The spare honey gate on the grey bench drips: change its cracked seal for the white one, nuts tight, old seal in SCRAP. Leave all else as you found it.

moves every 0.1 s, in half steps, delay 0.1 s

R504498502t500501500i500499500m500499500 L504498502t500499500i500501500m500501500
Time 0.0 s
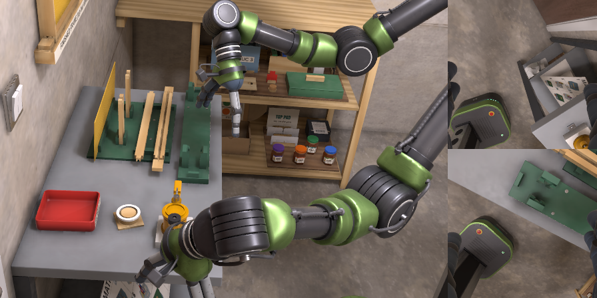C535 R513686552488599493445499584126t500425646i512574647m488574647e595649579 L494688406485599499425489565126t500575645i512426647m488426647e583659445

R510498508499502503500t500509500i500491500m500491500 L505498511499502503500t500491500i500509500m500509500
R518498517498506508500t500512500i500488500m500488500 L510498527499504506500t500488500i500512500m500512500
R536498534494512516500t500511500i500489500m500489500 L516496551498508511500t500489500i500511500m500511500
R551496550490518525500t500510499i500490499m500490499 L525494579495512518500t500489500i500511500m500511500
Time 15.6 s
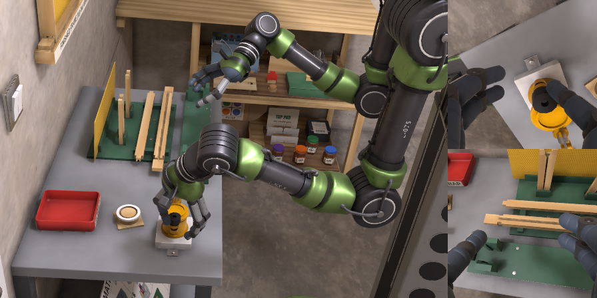C535 R500684575425565486482500598075t500454646i512546647m488546647e617682584 L495708474499600500413500550043t500534647i512474647m488474647e592682476

L541500550t500492498
L509500558t500497499
L477500550t500501500
L456500528t500502501
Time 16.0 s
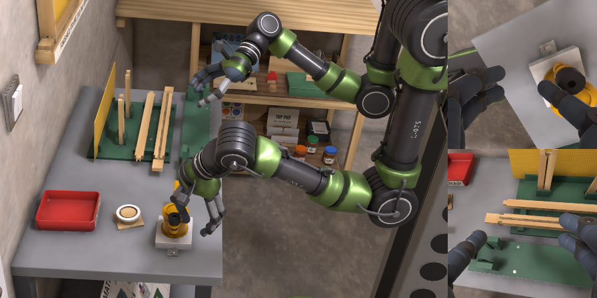C535 R501684575425564486482500598075t500454646i512546647m488546647e617682584 L502708479500600500413500550033t500524645i512474647m488474647e598682477

L446498501
L455498474t500505501
L470498450t500505501
L497500440t500501500
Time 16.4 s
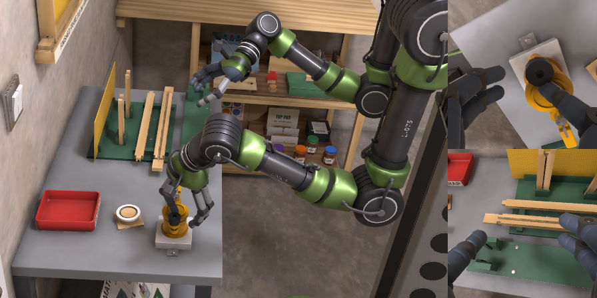C535 R500684575425564486482500598075t500454646i512546647m488546647e617682585 L495708483500600500414500551037t500528646i512474647m488474647e591682476

L528500444
L550500463t500495500
L563500491t500492499
L557500523t500489499
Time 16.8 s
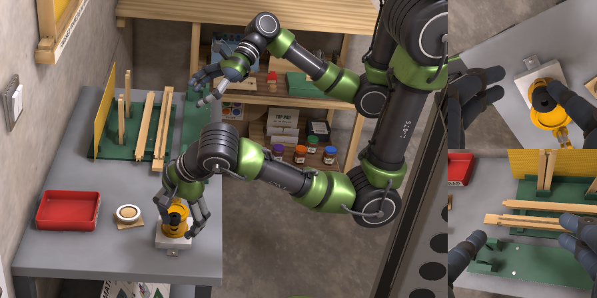C535 R500684575425565486482500598075t500454646i512546647m488546647e617682584 L495708474499600500413499550044t500535647i512474647m488474647e592682476

L541500550t500489498
L511498557t500495499
L479498552t500499500
L456500528t500503500
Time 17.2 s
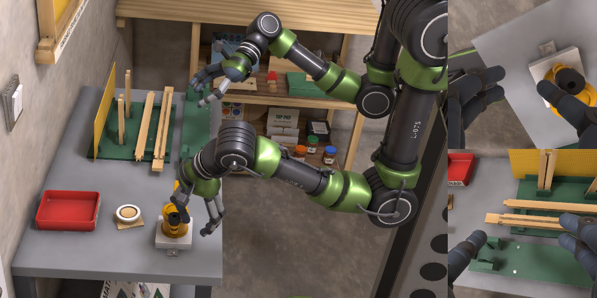C535 R501684575425564486482500598075t500454646i512546647m488546647e617682584 L502707479500600500413500550033t500524645i512474647m488474647e598682477

L447500503
L455500474t500506501
L470498450t500507502
L496500438
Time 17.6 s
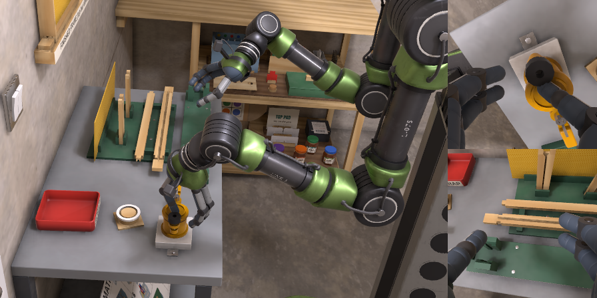C535 R500684576425564486482500598075t500454646i512546647m488546647e617682585 L495707483500600500414500551036t500527645i512474647m488474647e591682476

L528500444t500498500
L549500466t500496499
L562500493t500494499
L556500524t500495499
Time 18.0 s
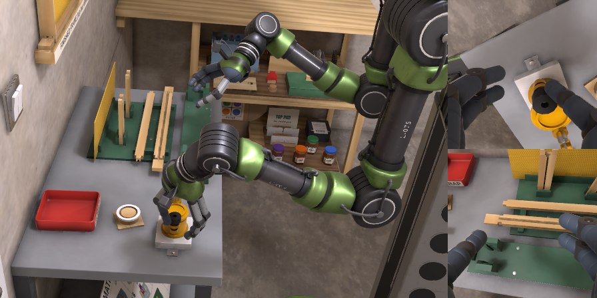C535 R500684574425564486482500598075t500454646i512546647m488546647e617682584 L495707474500600500413500550040t500531646i512474647m488474647e591682476

L537500547
L506500553
L476498548
L456498528t500501500
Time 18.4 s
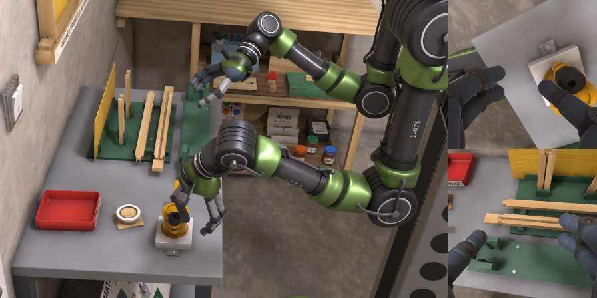C535 R500684575425564486482500598075t500454646i512546647m488546647e617682584 L502707479500600500413500550035t500526645i512474647m488474647e598682477

L449498502
L449498487t500502501
L459498491
L472498497
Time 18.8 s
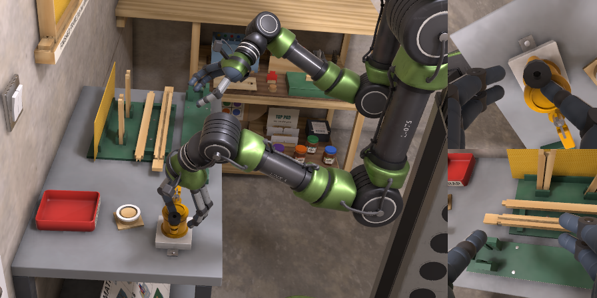C535 R500684575425564486482500598075t500454646i512546647m488546647e617682585 L494707483500600500414500550037t500528646i512474647m488474647e590682476

hold
L497498502
hold
hold
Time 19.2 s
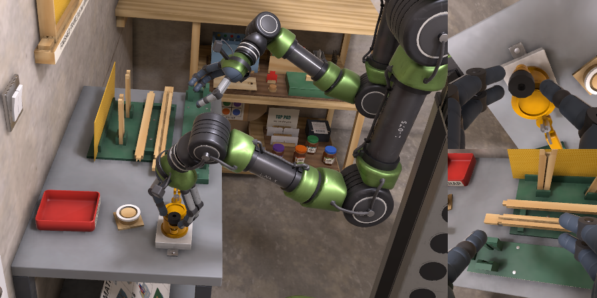C535 R500684575425564486482500598075t500454646i512546647m488546647e617682584 L490707482500600500413500550036t500527646i512474647m488474647e587681476

hold
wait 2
Lt500494500i500509500m500509500
Li500511500m500511500
Lt500494500i500506500m500506500
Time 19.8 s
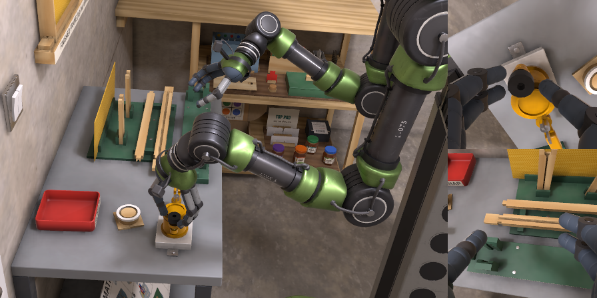C535 R500684575425564486482500598075t500454646i512546647m488546647e617682584 L490707483500600500413500550030t500525646i512477647m488477647e587681476

Lt500494500i500505500m500506500
Lt500497499i500502499m500502499
Lt500494497i500506498m500506498
Lt500490496i500509497m500508497
Lt500489496i500510497m500508497
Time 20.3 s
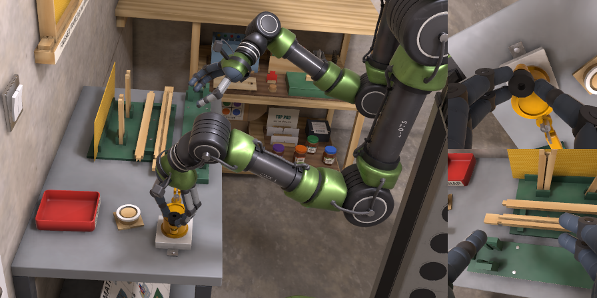C535 R500684575425564486482500598075t500454646i512546647m488546647e617682584 L490707483500600500413500550020t500520645i512482647m488483647e587681476

L502498499500492500500m500509497
L501500497500478500500t500490496i500510496
L501500497500466500500t500489496i500511496m500509497
L499498498501458502500
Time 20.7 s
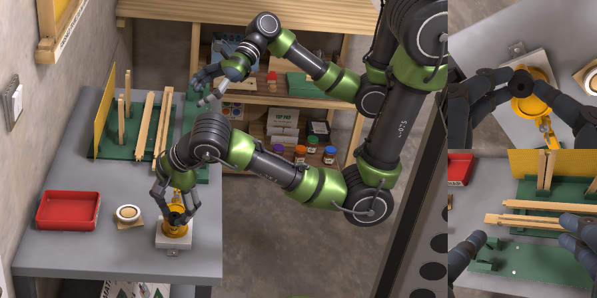C535 R500684575425564486482500598075t500454646i512546647m488546647e617682584 L490707482500600500412500547017t500518645i512483647m488484646e587681476

L500496500501462502500
L500494500
L499482498
L496462498498502501500t500489496i500511496m500510496
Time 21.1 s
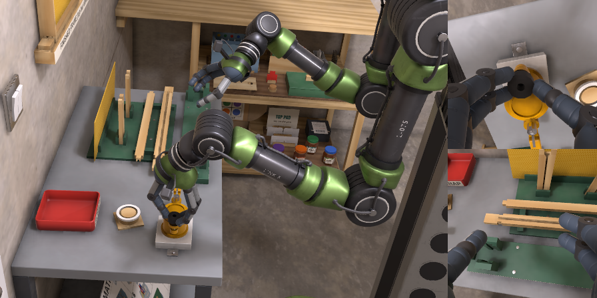C535 R500684575425564486482500598075t500454646i512546647m488546647e617682585 L490707482500600501404500527017t500518645i512483646m488484646e588682477

L487456494498512501500t500488496i500512496m500511496
L472464490500526500500t500487495i500513495m500512496
L461482484500538500500
L454494480500546500500
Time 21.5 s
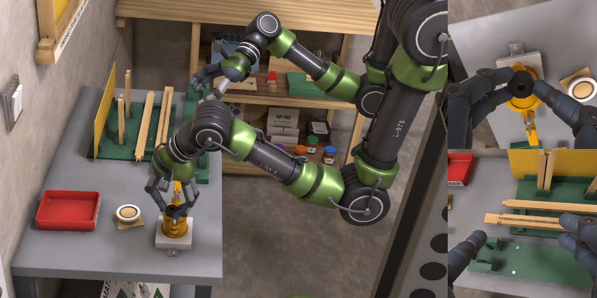C535 R500684575425564486482500598075t500454646i512546647m488546647e617682585 L488701482499600500405499532017t500518645i512483646m488484646e584681476

L448506479500548500500
L443522477500546500500
L443548477500538500500
L445582478500526500500
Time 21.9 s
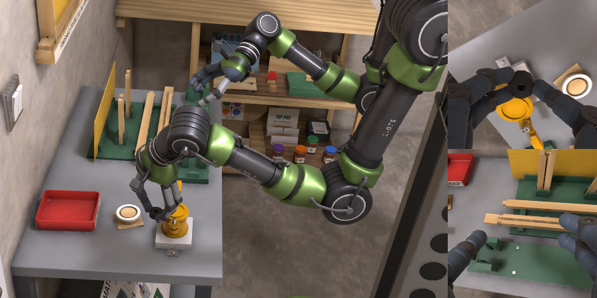C535 R500684575425564486482500598075t500454646i512546647m488546647e617682584 L480702478500600500417500555017t500518645i512484646m488485646e574680475

L458602482
L471602488
L484588494
L493568497
